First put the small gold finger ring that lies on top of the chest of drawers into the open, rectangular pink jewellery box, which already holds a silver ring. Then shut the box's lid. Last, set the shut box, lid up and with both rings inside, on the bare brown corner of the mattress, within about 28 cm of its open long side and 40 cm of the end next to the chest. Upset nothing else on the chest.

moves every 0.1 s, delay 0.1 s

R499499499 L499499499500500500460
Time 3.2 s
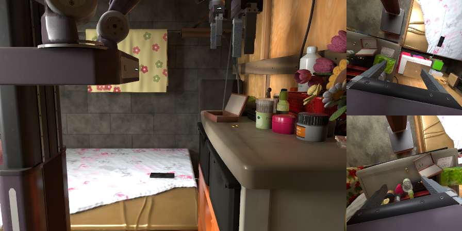C509 R548488429500600500500500600110e489405409 L546473527500600500501500600110e486402504

R495499494 L499501494500500500460
R489499486 L499505487500500500460
R480499476 L498511476500500500460
R473499467 L498515465500500500469
R469499462 L499519457
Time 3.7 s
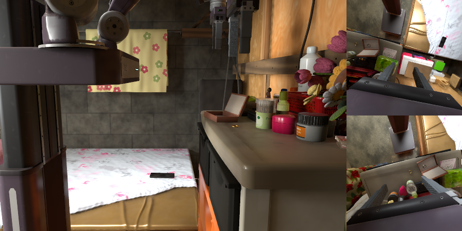C509 R541488420500600500500500600110e482399404 L546478518500600500501500600039e485401500

R468499460 L499521453
R468499460 L499522453
R469499461 L500523453
R469499461 L500524453
R468499461 L500523453
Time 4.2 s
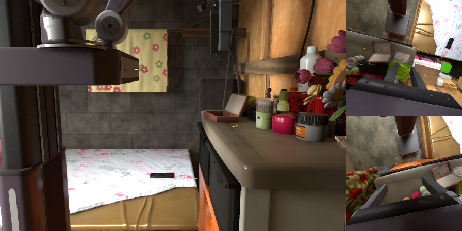C509 R524488400501600501500499600110e467392396 L546490493499600501501499600039e487401490

R467499461 L499523453
R468499461 L499523453
R468499461 L499523453499499499500
R469499461 L500523453
R473499467 L500523453
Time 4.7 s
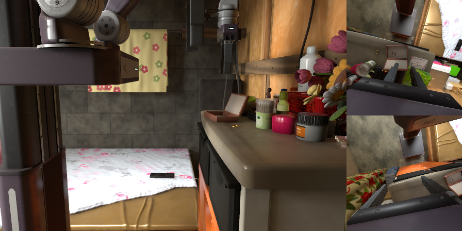C509 R508488379501600501500499600110e454389393 L546503468500600501500499600039e491405479

R480499476 L501523453
R488499486 L501524454
R495499494 L501525455
L500528459
L501531465
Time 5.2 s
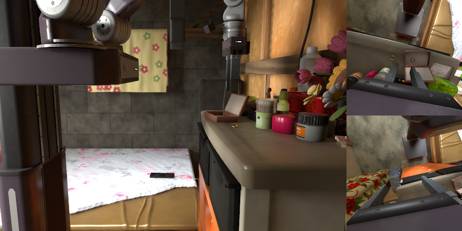C509 R502488372500600500500500600110e451389393 L546517443500600501500499600039e497415465

L501533473
L500534480
L500529487
L500522494
L500513498
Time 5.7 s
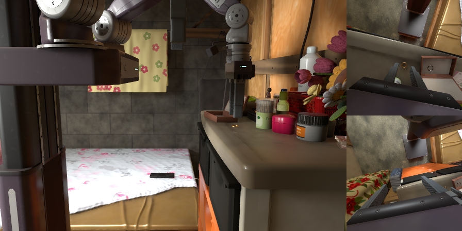C509 R502488372500600500500500600110e451389393 L546534433500600500500500600039e502426458

L500505500
L499501501
hold
hold
hold
hold
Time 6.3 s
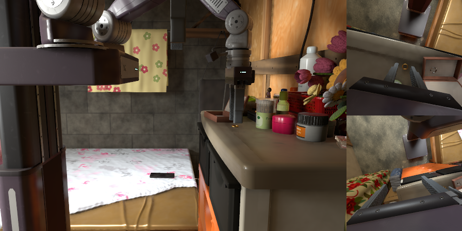C509 R502488372500600500500500600110e451389393 L546535433500600500500500600039e502427458

hold
R498499502 L499498501
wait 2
R498499501 L498499501
L499501501
L499503502
R499499501 L499504502
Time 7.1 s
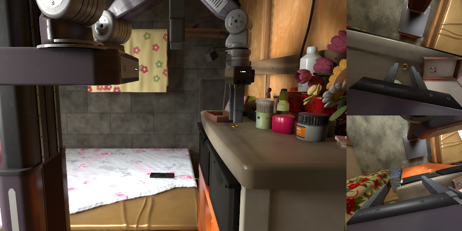C509 R502488372500600500500500600110e450389393 L546535433500600500500500600039e502427458

L499504502
L500505502
L499505502
L499505501
L499504501
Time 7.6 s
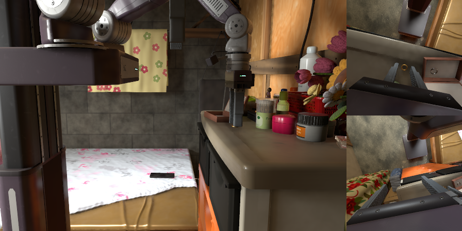C509 R502488372500600500500500600110e450389393 L546538434500600500500500600039e503429457

L499504501
L499503501
L499499501
hold
hold
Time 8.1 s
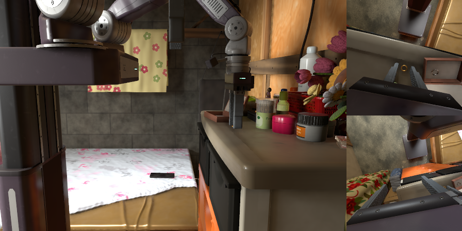C509 R502488372500600500500500600110e450389393 L546539434500600500500500600039e503429457

hold
hold
hold
L499499500500500500478
hold
hold
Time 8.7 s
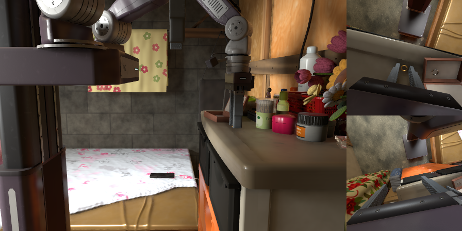C509 R502488372500600500500500600110e450389393 L546539434500600500500500600021e503430457

hold
L499496501
L499489501
L498481504500499500500
L496474510
L494475518500497500500
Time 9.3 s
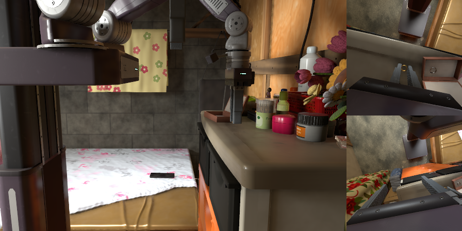C509 R502488372500600500500500600110e450389393 L546532435500600500499500600020e501424459

L490484531500494501500
L487493542500492501500
L486497546501491500500
L486499546501491500500
L486501543501492501500
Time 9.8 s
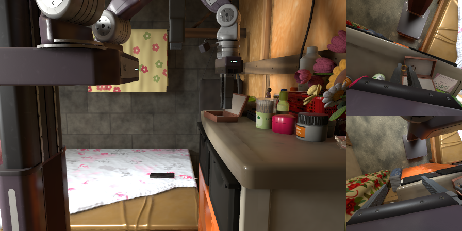C509 R502488373500600500500500600110e450389393 L541527453501600499487501599020e498413471

L488505535501493501500
L493509523501496500500
L496510512501498500500
L498506505
hold
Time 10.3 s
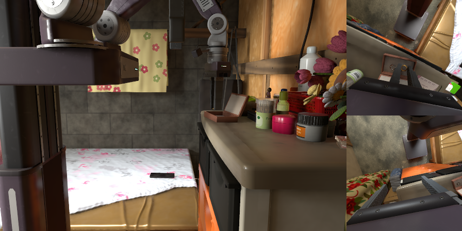C509 R502488373500600500500500600110e450389393 L537531466500600500478500598020e499413476

hold
hold
L499505500
L498510499
L498513499
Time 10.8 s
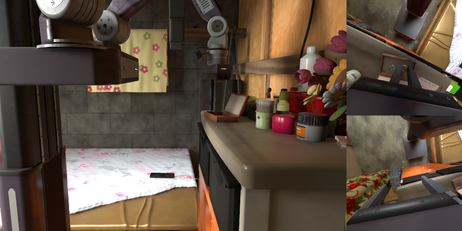C509 R502488373500600500500500600110e450389393 L537533466499600500478500598020e500414475

L499511499
L499506500
hold
hold
hold
L499500500500500499515
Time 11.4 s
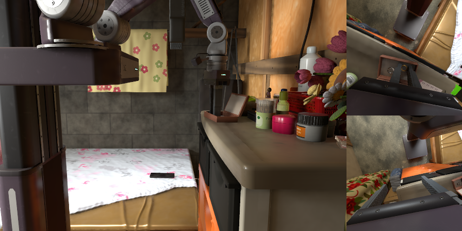C509 R502488373500600500500500600110e450389393 L537537466500600500478500598020e501416475

L499500500500500499509
L499499500500500500500
hold
hold
hold
L499495501
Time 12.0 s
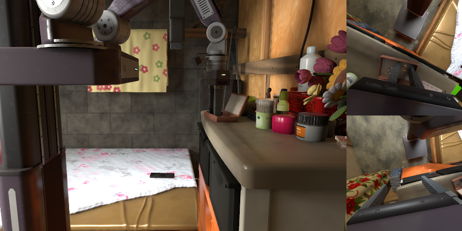C509 R502488373500600500500500600110e450389393 L537537466500600500478500598029e501416475

L499488501
L499478500
L499469500499500498500
L504463500499500497500
L513461500500500497500
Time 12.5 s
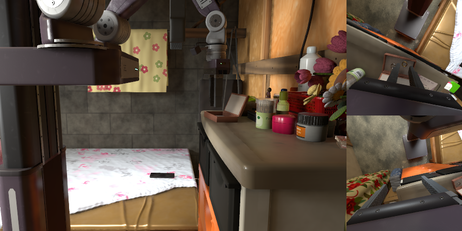C509 R502488372500600500500500600110e450389393 L537524466503600499478501598029e494408477

L525466499501500496500
L536474499502499496500
L540483500502500496500
L539491502502500496500
L535498504502500496500
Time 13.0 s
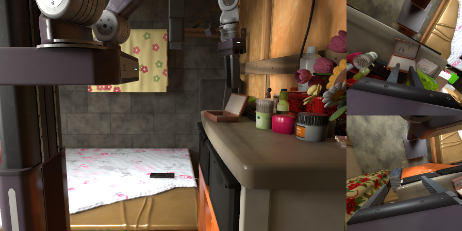C509 R502488372500600500500500600110e450389393 L557511465510599502478500598029e496410477

L530506506501500496500
L521513506500500496500
L510520504
L502522501
L499519500
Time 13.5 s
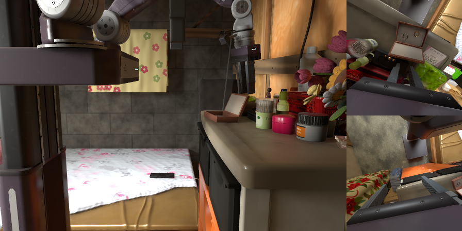C509 R502488373500600500500500600110e450389393 L565519467513599503478500598029e503418477

L498513500
hold
hold
hold
hold
L493498499
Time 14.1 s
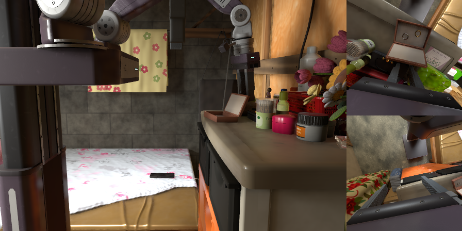C509 R502488373500600500500500600110e450389393 L565523467514599503478500598029e504419476

L488497498500500501500
L485495498
L486493497500500502500
L486492497500500503500
L486492498499500503500
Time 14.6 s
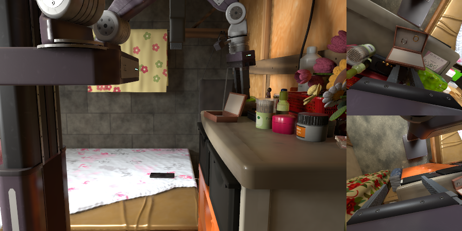C509 R502488373500600500500500600110e450389393 L558520466511599503478500598029e501415476

L486494498499500503500
L485496497499500503500
L483498496499500503500
L481501496500500503500
L481504497500500503500
